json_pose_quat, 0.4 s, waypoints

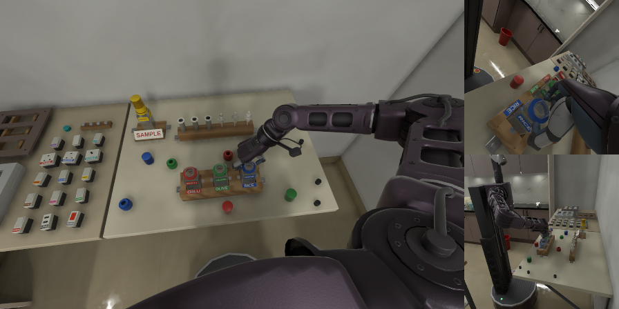R 386 -168 113, 0 1 -100, -1 100 1, 30, tips 13 10 91, 13 68 91, 5 38 52, -9 35 47, -18 36 43. Base. Head -19 58. Camera 117 -25 659, 51 -17 -84, -32 -95 0
{"arm": {"position": [0.386, -0.168, 0.113], "rotation": [0.001, 0.005, -1.000, -0.003], "gripper": 0.030, "thumb": [0.013, 0.010, 0.091], "index": [0.013, 0.068, 0.091], "middle": [0.005, 0.038, 0.052], "ring": [-0.009, 0.035, 0.047], "little": [-0.018, 0.036, 0.043]}, "base": [0.000, 0.000, 0.000], "head": [-0.325, 1.004]}

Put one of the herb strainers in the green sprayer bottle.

{"arm": {"position": [0.386, -0.168, 0.132], "index": [0.013, 0.069, 0.091], "middle": [0.005, 0.036, 0.060], "ring": [-0.009, 0.034, 0.053], "little": [-0.017, 0.033, 0.047]}, "head": [-0.323, 1.005]}
